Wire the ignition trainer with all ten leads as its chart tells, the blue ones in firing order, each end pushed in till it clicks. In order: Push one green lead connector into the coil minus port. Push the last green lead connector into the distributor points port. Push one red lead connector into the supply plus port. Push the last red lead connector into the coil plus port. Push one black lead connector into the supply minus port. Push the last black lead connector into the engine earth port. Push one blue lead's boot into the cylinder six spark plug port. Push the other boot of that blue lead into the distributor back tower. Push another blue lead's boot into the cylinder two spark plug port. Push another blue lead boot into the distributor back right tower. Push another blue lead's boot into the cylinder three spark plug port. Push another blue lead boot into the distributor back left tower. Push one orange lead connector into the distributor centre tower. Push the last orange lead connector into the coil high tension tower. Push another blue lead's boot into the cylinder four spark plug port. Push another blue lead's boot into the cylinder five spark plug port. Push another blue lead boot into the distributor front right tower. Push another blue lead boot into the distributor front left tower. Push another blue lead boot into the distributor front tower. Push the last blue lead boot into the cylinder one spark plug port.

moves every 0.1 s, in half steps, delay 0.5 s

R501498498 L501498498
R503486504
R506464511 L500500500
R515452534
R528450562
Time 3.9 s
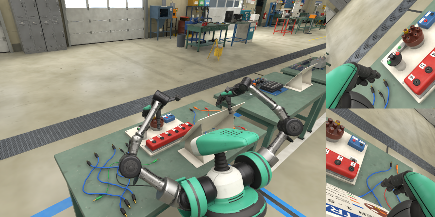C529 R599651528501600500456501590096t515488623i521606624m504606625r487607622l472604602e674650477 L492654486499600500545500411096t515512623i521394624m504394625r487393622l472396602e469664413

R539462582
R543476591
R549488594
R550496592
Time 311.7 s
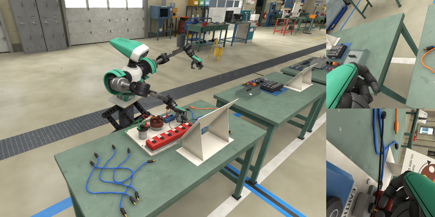C529 R545718582510562422598505517000t517535606i519556608m507545563r490543556l478541551e469639560 L582650708500600500401500511016t518475606i517432608m506456574r490460566l479461560e506642766

hold
hold
hold
hold
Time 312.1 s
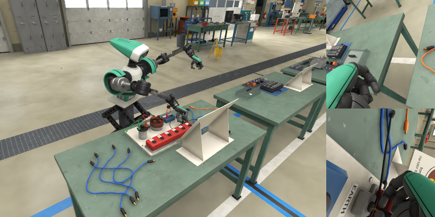C529 R546717581503561421597518517001t518534606i519556608m507545563r490543556l478541551e471638562 L582650709500600500401500511016t518475606i517432608m506456574r490460566l479461560e506642766

R503498493499502502500
R504498491499502506500
R505498489498500508500
R506498487498500510500
R505498489499496506500
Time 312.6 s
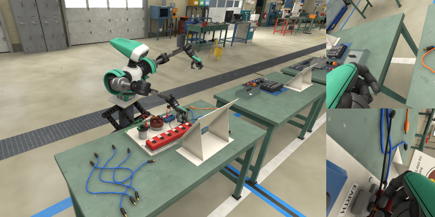C529 R546717581503561421597517517001t518534606i519556608m507545563r490543556l478541551e471638562 L582650709500600500401500511016t518475606i517432608m506456574r490460566l479461560e506642766

R505500489499492502500
R503500488500496500500
R503500488500506500500
R505502489501514498500
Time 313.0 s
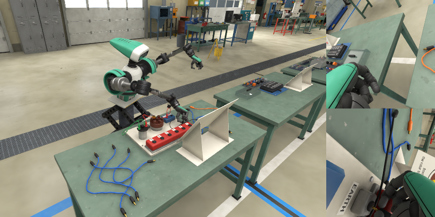C529 R546717581500560420596522517001t519534606i519555608m507545563r490543556l478541551e471638562 L582650709500600500401500511016t518475606i517432608m506456574r490460566l479461560e506642766

R505502489501514498500
R505502489502506501500
R502502490500496500500
R502504490501494498500
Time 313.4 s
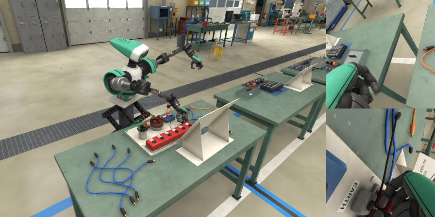C529 R546717581500560420595524519001t519534606i519555608m507545563r490543556l478541551e471637562 L582650709500600500401500510016t518475606i517432608m506456574r490460566l479461560e506642766

hold
hold
R505504489501500503500t498510495i501493496
R506504487499500506500t499514492i502489493m500500501
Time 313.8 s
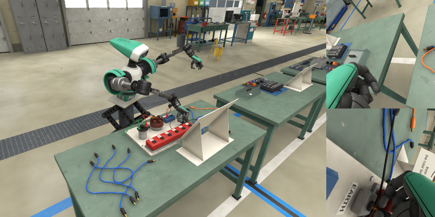C529 R546717581497561421596524515002t519534607i519555608m507545563r490543556l478541551e471638563 L582650709500600499401500511016t518475606i517432608m506456574r490460566l479461560e506642766

R506504487498498508500t500516491i503487492
R504506486497496505500m500501500
R504508486i502488493m500500499
R504510486500502500500
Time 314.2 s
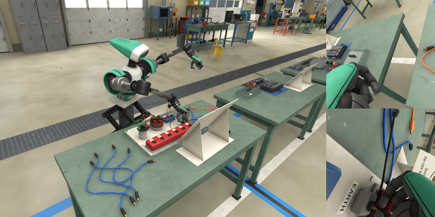C529 R546717581498562421596524516002t519534607i519555608m507545563r490543556l478541551e471638562 L582650709500600500401500511016t518475606i517432608m506456574r490460566l479461560e506642766

R504512486500506500500
R506514487499506502500
R504516486499504502500
R504516486502500501500
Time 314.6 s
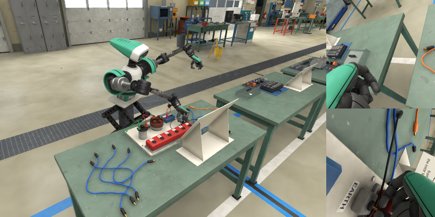C529 R546717581498561421594528518002t519533607i519555607m507545563r490543556l478541551e471638563 L581650709500600499401500511016t518475606i517432608m506456574r490460566l479461560e506642766

R504518486502496501500
R503520488499494502500
R503522488499496502500
hold
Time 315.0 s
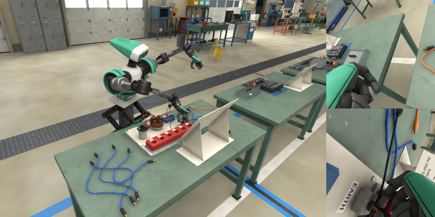C529 R546718580495561421595528515002t519533607i519555607m507545563r490543556l478541551e472638564 L581650709500600499401500511016t518475606i517432608m506456574r490460566l479461560e506642766

R503524488501504503500
R504504495500500500500
hold
Rt503512495i501495498
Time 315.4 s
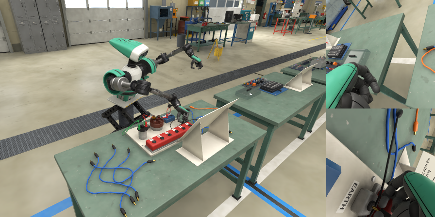C529 R546718580497561421595527518002t518533607i519555606m507545563r490543556l478541551e471638563 L581650709500600499401500511016t518475606i517432608m506456574r490460566l479461560e506642766

Rt502509497i500497500m500500501
Rt501506498i500500501m500500502r500499501l501500501
Rt501504499i500501502m500499504r500499503l501499502
R501502498500500500500t501505499i500500501m500499504r500499504l501499503
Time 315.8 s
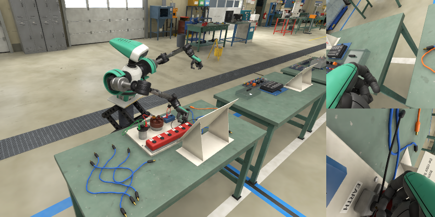C529 R546719580497561421594528518000t517537604i520548603m507545563r490543556l478541551e471638563 L582650708500600500401500511016t518475606i517432608m506456574r490460566l479461560e506643766

hold
Rt501506499m500500503r500499503l500499503
Ri500499500
hold
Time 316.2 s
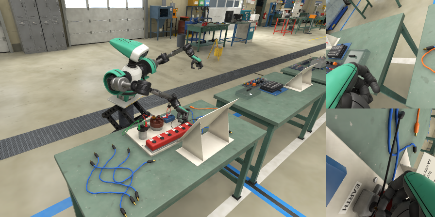C529 R546719581498561421594527518000t517536605i520548605m507544565r490542557l478541552e471638563 L582650709500600499401500511016t518475606i517432608m506456574r490460566l479461560e506642766

R500500500i500498500
Rt501506497i500497499
R501500498t501507497r500500499
Ri501496498m500500499l501501499
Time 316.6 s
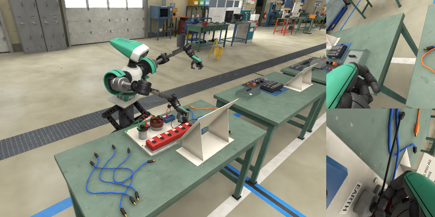C529 R546719581498561421594527518000t517538606i520549606m507544569r490541561l478540556e472638563 L582650709500600500401500511016t518475606i517432608m506456574r490460566l479461560e506642766

R500500500t501508496i501495497
Rt501509496r500501499
Ri501494497m500500499r500501499l500500499
Rt501510495i501493496r500501498
